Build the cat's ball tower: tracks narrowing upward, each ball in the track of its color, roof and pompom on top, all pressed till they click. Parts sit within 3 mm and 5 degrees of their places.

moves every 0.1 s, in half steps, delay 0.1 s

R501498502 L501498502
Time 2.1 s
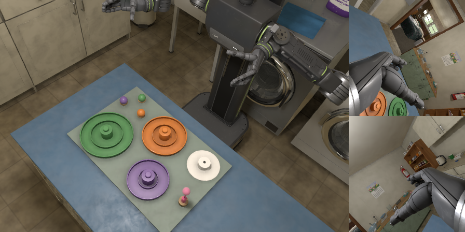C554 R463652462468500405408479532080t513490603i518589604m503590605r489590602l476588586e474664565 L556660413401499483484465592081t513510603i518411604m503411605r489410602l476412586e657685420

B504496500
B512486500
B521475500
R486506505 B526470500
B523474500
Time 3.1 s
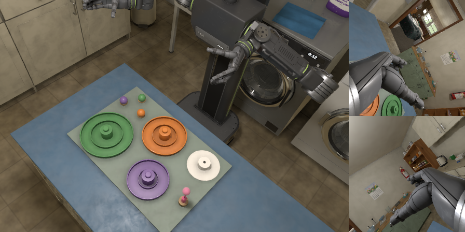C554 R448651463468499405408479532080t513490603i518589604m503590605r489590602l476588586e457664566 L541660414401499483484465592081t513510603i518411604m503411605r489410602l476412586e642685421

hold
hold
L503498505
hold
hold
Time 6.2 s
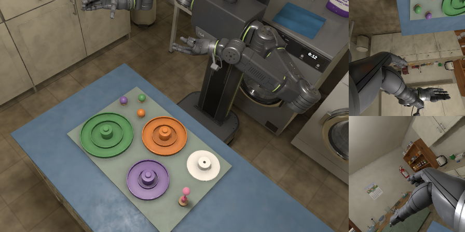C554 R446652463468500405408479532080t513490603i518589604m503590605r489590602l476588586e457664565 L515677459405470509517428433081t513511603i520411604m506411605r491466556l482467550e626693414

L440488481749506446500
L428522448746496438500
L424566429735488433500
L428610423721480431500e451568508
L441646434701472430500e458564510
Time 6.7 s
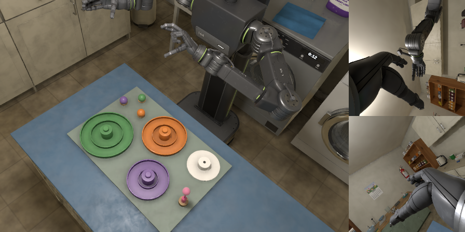C554 R446652463468500405408479532080t513490603i518589604m503590605r489590602l476588586e457664565 L501678455402519492520581445081t513511603i520411604m506411605r491466556l482467550e614705413

L458666451678464429500e464556511
L479672473652462431500e468550513
L497662492627462434500e473544514
L509642506601466442500e478536513
L515614511574472452500e483528510
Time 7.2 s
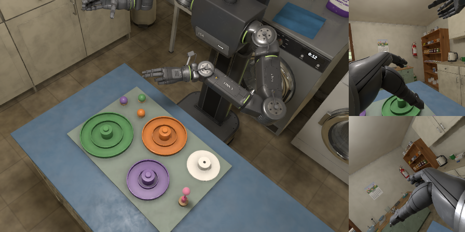C554 R446652463468500405408479532080t513490603i518589604m503590605r489590602l476588586e457664566 L493713447421556526558552563081t513511603i520411604m506411605r491466556l482467550e606718416

L514580512549480465500e486518508
L511544509527488479500
hold
hold
hold
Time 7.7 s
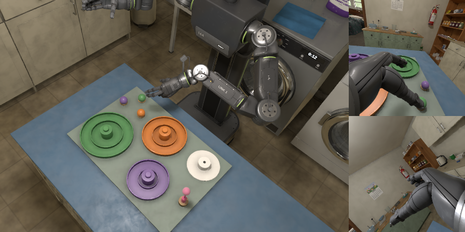C554 R446652463468500405408479532080t513490603i518589604m503590605r489590602l476588586e457664566 L496730449431562538554509584081t513511603i520411604m506411605r491466556l482467550e604722417

hold
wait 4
L499510506t500495501i500508501m500505500
L494526509t500490501i500513501m500511500
L486552515t500489501i500513500m500512500
L481574518t500488500i500510500m500512500
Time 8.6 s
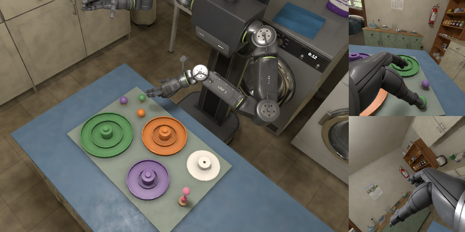C554 R446652463468500405408479532080t513490603i518589604m503590605r489590602l476588586e457664566 L495732449431562538554509583075t513505604i520419605m506416605r491466556l482467550e604723418

L478582521t500494500i500505500m500505500e485548523
L480576520t500495500i500503500m500505500e485542523
L484556516t500494500i500503500e488532518
L491538511t501481499i500509500m500509499r500500498l501500498e492522513
L497520507t500498500i500502500m500502500r500500499l501500500
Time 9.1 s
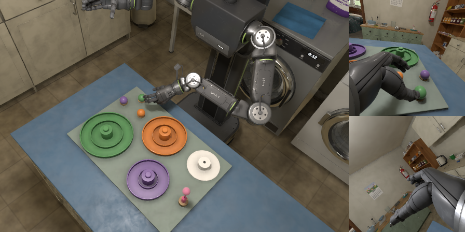C554 R446652463468500405407479532080t513490603i518589604m503590605r489590602l476588586e457664566 L491747453431562538554509583052t513493605i520430605m506428605r491466556l482467550e601732423

Lt500504500i500497500r500500501
Li500495500r500500501
hold
hold
L495506503
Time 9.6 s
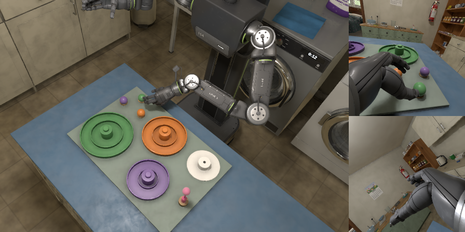C554 R446652463468500405408479532080t513490603i518589604m503590605r489590602l476588586e457664566 L490750454431562538554509583049t513492605i520430605m506430605r492466556l482467550e600734424

L487518509
L477534516
L471542521
L471544521
L474538519t500496500i500503500m500503500
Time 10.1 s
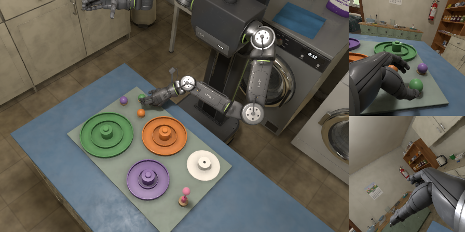C554 R446652463468500405408479532080t513490603i518589604m503590605r489590602l476588586e457664566 L486756456431562538554509583049t513492605i520430605m506430605r492466556l482467550e597737426

L480530514t500494500i500505500m500505500
L485520510i500505500m500505500
L492510506t500495500i500505500m500505500
L498504504t500496500i500505500m500505500
Lt499500500i500505500m500505500
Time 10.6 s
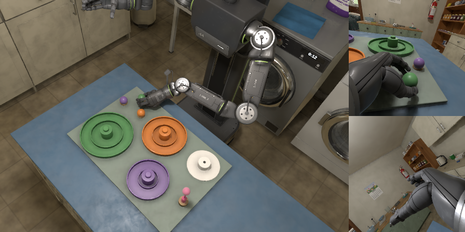C554 R446652463468500405408479532080t513490603i518589604m503590605r489590602l476588586e457664566 L481761459431562538554509583037t513486605i520436605m505437605r492466556l482467550e593741430

Lt500502500i500505500m500505500
Li500505500m500505500
L502496499i500505500m500499500
L502482499i500505500m500498500e496486491
L500464493t500496499i500501499m500502499e493476483
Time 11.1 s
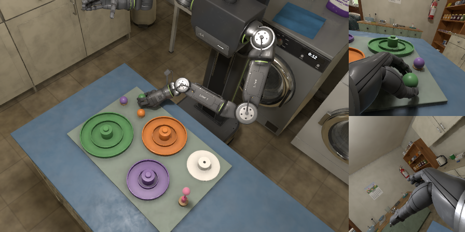C554 R446652463468500405407479532080t513490603i518589604m503590605r489590602l476588586e457664566 L481761459431562538554509583034t513488605i520443606m506441606r492466556l482467550e593742430

L494442470501502502500t500490499i500502499m500506499r500500499l500500499e494458470
L487430440501504502500t500489499i500503499m500506499r500500497l500500498
L479434409501506502500t501490499i499505499
L475450390t501489499i499506499m499506498r500500497l501500498
L472468378500506503500l501500498e503436466
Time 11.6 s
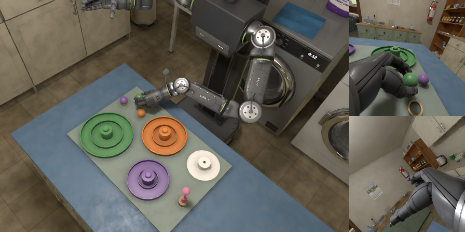C554 R446652463468500405407479532080t513490603i518589604m503590605r489590602l476588586e457664566 L479750448432562540556509582031t513486605i520443605m506442606r492466553l482467548e592733424

L471482373t501488498m500506498r500500498e496438471
L471492370500506503500t501486497i499507498m500507497r500500498l500500498
L473502372501504502500t501484497r500500498
L472512375501504502500r500500498l500500498
L474522381501504502500m500507498r500499498
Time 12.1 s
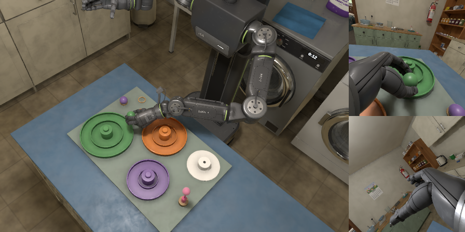C554 R446652463468500405408479532080t513490603i518589604m503590605r489590602l476588586e457664566 L472748420433560543560509580030t513486605i520444605m505443605r492467550l482467545e591719418

L476526401l500499498e433410496
L482528420e416388503
L490522434498498501500e411392519
L494516443r500499499l500499499
L499506461497498500500
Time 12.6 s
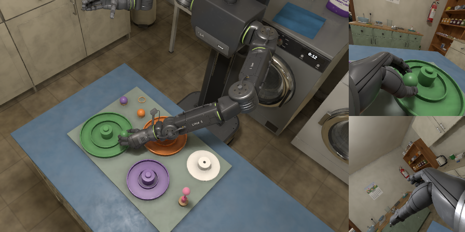C554 R446652463467500405408479532080t513490603i518589604m503590605r489590602l476588586e457664566 L467754402433559545561509579030t513486605i520444605m505443605r492466548l482466543e577700418

L500506483
hold
Lt501490498i499505498m500505498r499499499
hold
Li499505499
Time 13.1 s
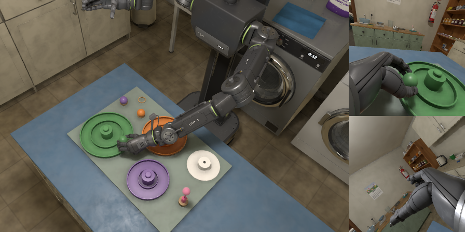C554 R446652463468500405407479532080t513490603i518589604m503590605r489590602l476588586e457664566 L467755398433559545561510579030t513486604i520444605m505443605r491464547l482465542e571695420

hold
hold
L505498504
hold
L503498505
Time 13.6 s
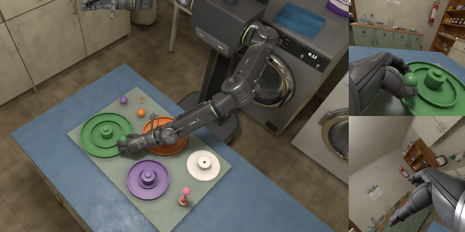C554 R446652463468500405407479532080t513490603i518589604m503590605r489590602l476588586e457664566 L467755398433560544561510579030t513486604i519444605m505443605r491464547l482465542e571695420

hold
hold
hold
L502508503
L502516503
L502522503
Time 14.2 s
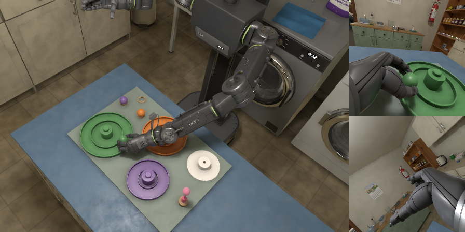C554 R446652463468500405408479532080t513490603i518589604m503590605r489590602l476588586e457664566 L467755398433560545561510579030t513486604i519444605m505443605r491464547l482465542e571695420

L504522502e500528503
L504520502t500489499i500505499
L504516502
L502510503
hold
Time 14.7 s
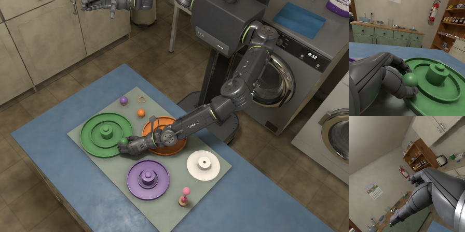C554 R446652463468500405407479532080t513490603i518589604m503590605r489590602l476588586e457664566 L467760398433560545561509579030t513486605i520444605m505443605r491464547l482465542e571700420

hold
hold
Lt500492499i499504499m500504499
Lt500497500i500501500m500501500
Lt500501500i500499500m500499500
Lt500501500i500499500m500499500
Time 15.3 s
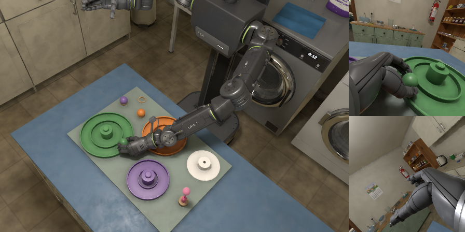C554 R446652463468500405408479532080t513490603i518589604m503590605r489590602l476588586e457664566 L467761398433560545561509579031t513487605i520444605m506442605r491464547l482465542e571701421

Lt500502500i500498500m500498500
Lt500502500i500497500m500498500
Lt500505500i500493500m500493500r500501501l500500501
Lt500502500i500492500m500493500l501502502
Lt500499500r500501505l500501503
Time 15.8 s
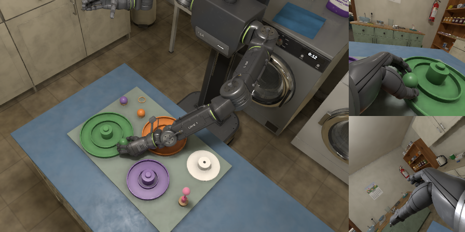C554 R446652463468500405408479532080t513490603i518589604m503590605r489590602l476588586e457664566 L467761398433560545561510579042t513491605i520437605m506437605r491465547l481465543e571701421

Lt500497500r500501504l501502503
Ll500501504
Lr501501503
Ll500500503
Lr500500502
Lr500500502
hold
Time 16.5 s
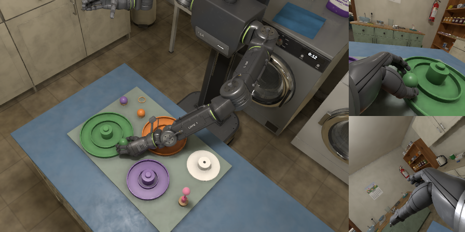C554 R446652463468500405407479532080t513490603i518589604m503590605r489590602l476588586e457664566 L467761398433560545561510579043t513489605i520433605m506433605r492466554l482467549e571701421

L504496502t500501500i500498500m500498500r500500501
L507482500
L513464498500498500500i500499500
L528448502500494500500
L543438511504490499500
L563432519504486499500e630570469
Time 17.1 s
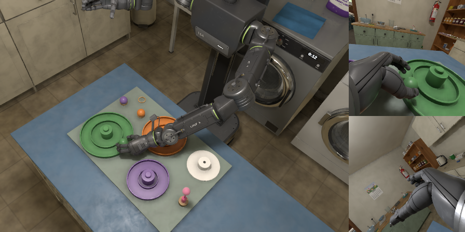C554 R446652463468500405407479532080t513490603i518589604m503590605r489590602l476588586e457664566 L468756398433560543560509580045t513489605i520432605m506431605r492467555l482467550e575699418

L588430523504478499500e641582481
L612438526504470499500
L624458529504466499500
L629478536504466499500t500505500i500496500m500496500
L628498539507466500500t500510500i500490500m500490500
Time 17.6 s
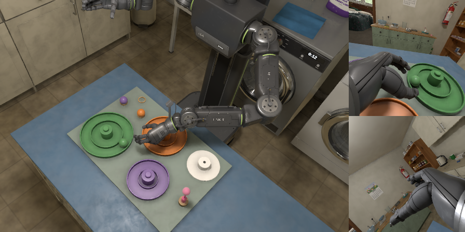C554 R446652463468500405407479532080t513490603i518589604m503590605r489590602l476588586e457664566 L487743402427560533545505589045t513489605i520432605m506431605r492467555l482467550e605713414

L624510539507466500500
L613520535507470500500e591504521
L594524531506476498500
L567522526504484499500t500501500
L543518519504490499500
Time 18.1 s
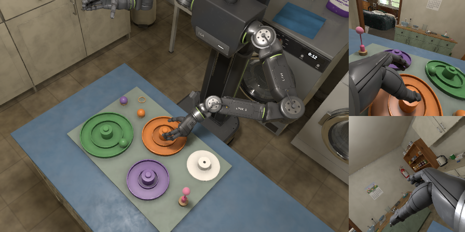C554 R446652463468500405407479532080t513490603i518589604m503590605r489590602l476588586e457664566 L513745408421559516521502598065t513499605i520422605m506422605r492467555l482467550e627717419

hold
hold
hold
hold
hold
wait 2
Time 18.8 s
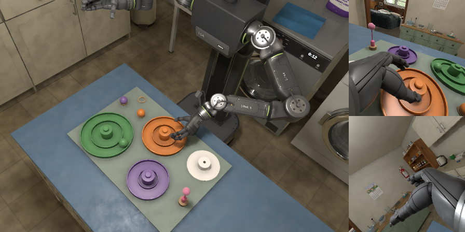C554 R446652462468500405408479532080t513490603i518589604m503590605r489590602l476588586e457664566 L518747410421559514517500599065t513500605i520422605m506422605r492467555l482467550e631717420

L500500500
hold
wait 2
L493508505
L486518505
L476534507
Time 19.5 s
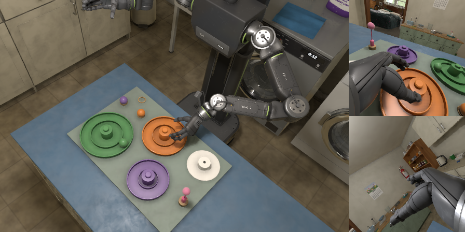C554 R446652463468500405408479532080t513490603i518589604m503590605r489590602l476588586e457664566 L517748410421559514517500598065t513500605i520422605m506422605r492467555l482467550e631717420

L469544508t500499500i500502500m500503500
L467544509t500497500i500505500m500505500
L471540508m500505500
L480530507t500497500i500505500m500505500
L486520505t500497500i500505500m500505500
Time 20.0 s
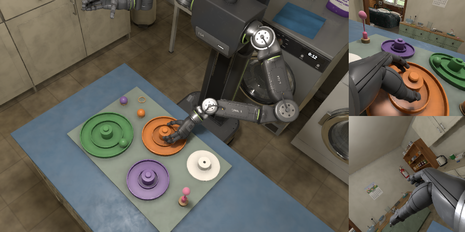C554 R446652462468500405408479532080t513490603i518589604m503590605r489590602l476588586e457664566 L511757412421559514517500598058t513497605i520426605m506426605r492467555l482467550e625724421

L492510503t500497500i500505500m500505500
L497504502t500497500i500505500m500505500
Lt500497500i500505500m500502500
Lt500497500i500505500m500499500
Lt500496500i500501500
Li499502500m500503500
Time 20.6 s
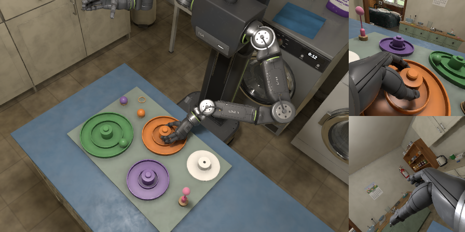C554 R446652463468500405408479532080t513490603i518589604m503590605r489590602l476588586e457664566 L509759412421559514517500599048t513493605i520434606m506431605r492467555l482467550e622726421

Lt500487499i499507499m499508499r500499498l501500499
Lt501478497i499512498m499512497r500500497l501500498
Lt502476496i499513498m500511497
Lt502475495i499514497m500513497r500500498l501500498
Li499514497r500500498l500500498
Lr500500498
L503496500r500500498l500500498
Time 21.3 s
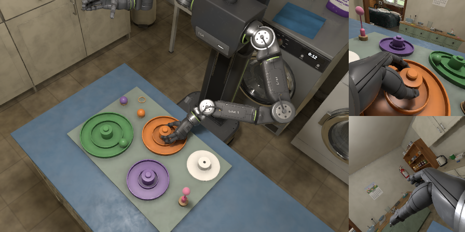C554 R446652462468500405408479532080t513490603i518589604m503590605r489590602l476588586e457664566 L509759412421559514517500599044t513491605i520435605m505434605r492466551l483467546e622726421

hold
Lr500500498l500499498
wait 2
L500482500r499499499l500499499
L496462501500502500500
L476436500500506500500e477470482
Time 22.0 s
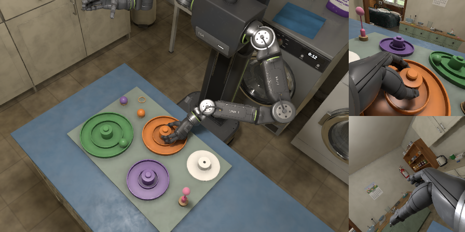C554 R446652462468500405408479532080t513490603i518589604m503590605r489590602l476588586e457664566 L509758412421559514517500599044t512491604i520435605m505434605r492466548l482466544e623726421

L451418500500510500500e454464476
L420418498500512500500r500499499e424468476
L400428498500512500500e403476481
L383450498500512500500e387486490
L376468498500512500500e381490499
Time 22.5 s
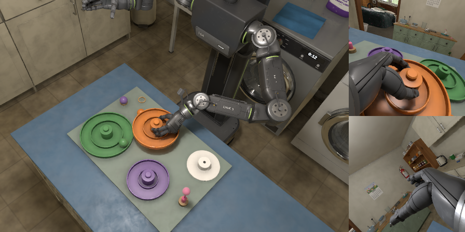C554 R446652462467500405408479532080t513490603i518589604m503590605r489590602l476588586e457664566 L497744411422560519524500597043t512491604i521436605m505434605r491465547l482465543e612720417

L373482497500512500500e378490508
L373490497498512501500e377488517
L373494497498510501500
L377498497498508501500
L389504496498506501500
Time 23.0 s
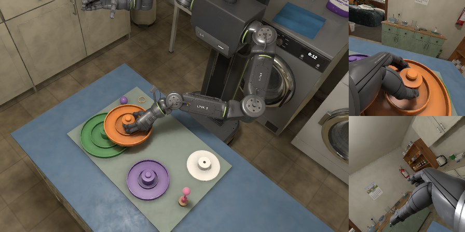C554 R446652463467500405408479532080t513490603i518589604m503590605r489590602l476588586e457664566 L469740410425560527533499594043t512491604i520436605m505434605r491465547l482465543e586717418

L407510497498506501500
L434514498
L460514499
L482510498
hold
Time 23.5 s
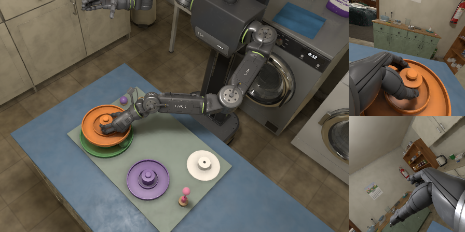C554 R446652463467500405408479532080t513490603i518589604m503590605r489590602l476588586e457664566 L450742410426560530537500593043t512491604i521436605m505434605r491465547l482465543e567715426

L501500502
hold
hold
L503502500500500497500
L503508500501500494500t503474496r500499500l500499500
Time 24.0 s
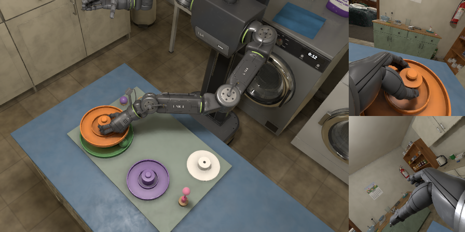C554 R446652463468500405407479532080t513490603i518589604m503590605r489590602l476588586e457664566 L449743410425560529537500593043t512491604i521436605m505435605r491465547l482465543e565715427

L503512500
L503516500499500496500
L504518502
L504516502
L504516502
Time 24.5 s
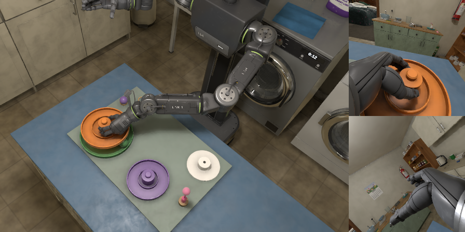C554 R446652463468500405407479532080t513490603i518589604m503590605r489590602l476588586e457664566 L449746410428562530537499593044t512491605i520436605m505435605r491464547l482465543e564716428

L503512500e495500503
L503508500
hold
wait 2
Lt503463489i497519495m499517494
Lt504456484i497523494m499521492
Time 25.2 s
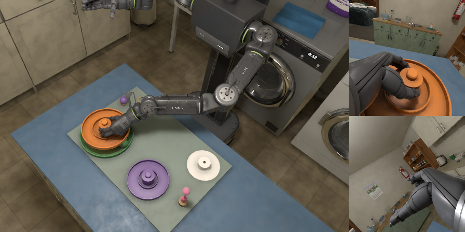C554 R446652463468500405408479532080t513490603i518589604m503590605r489590602l476588586e457664566 L449748410427562530537499593043t514491605i521436605m506435605r491464547l482465543e564716428

L501510502t504455483i497524493m499522492
L501518502t504455483i497525493
L500524503
L497528502
L497528502
hold
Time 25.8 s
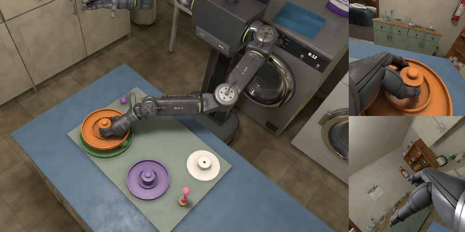C554 R447651463468499405408479532080t513490603i518589604m503590605r489590602l476588586e457664565 L449749410427561529537500593042t516490605i522436605m507435605r491464547l482465543e564717429

hold
hold
L498518501
L498510501
L500500500
L501492502
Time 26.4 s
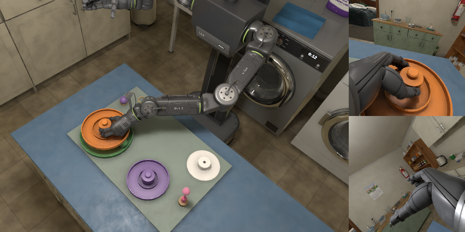C554 R447652463468500405408479532080t513490603i518589604m503590605r489590602l476588586e457664565 L449749410427562529537500593042t516490605i522436605m507435605r491464547l482465543e564717429

L501488502
L501486502
hold
L504488502
hold
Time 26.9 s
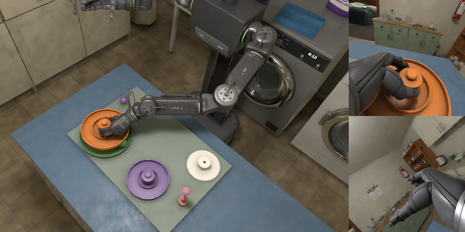C554 R446652462468500405407479532080t513490603i518589604m503590605r489590602l476588586e457664566 L448747410428562529537499593042t512490605i521436605m506435605r491464547l482465543e564716428

Lt507455483i497524493m498523492
hold
hold
hold
L504496502
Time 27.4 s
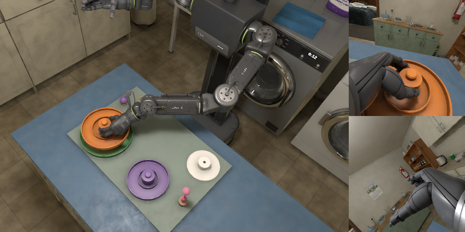C554 R446652463468500405407479532080t513490603i518589604m503590605r489590602l476588586e457664566 L448747410428562530537499593042t513490605i520436605m504435605r491464547l482465543e564716428

L504498502
L504504502
L504506502t503475496i499513498m501512497
Lt500499500i500500501m500501500
Lt500501500i500499500m499499500
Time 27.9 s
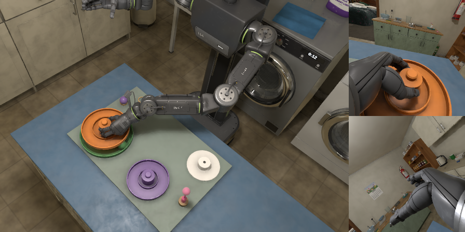C554 R446652463468500405407479532080t513490603i518589604m503590605r489590602l476588586e457664566 L448748410428562529537499593043t513492605i520436606m504435605r491464547l482465543e564716428

Lt501500500i500498500m499498500
Lt501500500i500498500m500498500
Lt501501500i500497500m500497500
Lt500505499i500492500m500492500r500500501l500502502
Lt500504499i500494499m501494500r500503503l500501502
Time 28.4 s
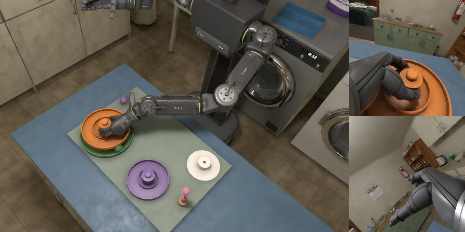C554 R446652463468500405407479532080t513490603i518589604m503590605r489590602l476588586e457664566 L449748410428562529537499593051t513495605i520432606m504432605r491464547l482465543e564716428

Lt499501500m501497500r500502505l501502504
Lt499498501i500499500m501500500r500501503l500500503
Lt499497500r500500502l500500502
Lt500497500r500500502l500500501
Ll500500501
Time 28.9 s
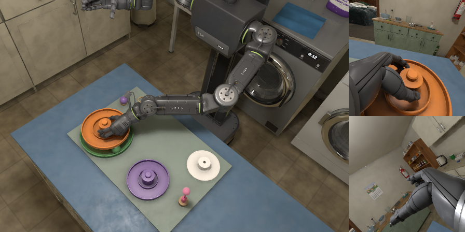C554 R446652463468500405407479532080t513490603i518589604m503590605r489590602l476588586e457664566 L449748410428562529537499593056t512496604i520427606m505427605r492466552l481466547e564716428

Lr500500502l500500501
Lr500500502l500500501
hold
L507492500t500505500i500494500m501494500l501501502
L515478497
L533458498m500495500e533482474
L557438508498502501500t500502500e559476458
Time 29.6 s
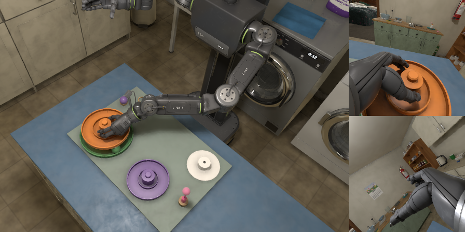C554 R446652463468500405407479532080t513490603i518589604m503590605r489590602l476588586e457664566 L450746409428562529537499593065t512499604i520421606m506422605r492466555l482467550e565716428

L581434528497506502500
L598448548495508503500
L607470564495512503500
L610490571495512503500e601514472
L607512571494512502500t500495500i500504500m500505500e598518482
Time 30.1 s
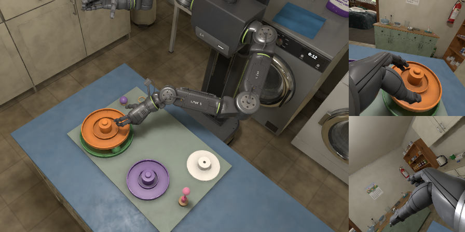C554 R446652463468500405407479532080t513490603i518589604m503590605r489590602l476588586e457664566 L468735417427562530540503591067t512500604i520421606m505421605r492466555l482467550e582714419

L602538570494514502500e595528491
L591558563495514503500t500495500i500504500m500505500e583538502
L576570551495512503500t500495500i500504500m500505500e570542509
L557564538495510503500i500504500
L537550528t500499500i500499500m500501500
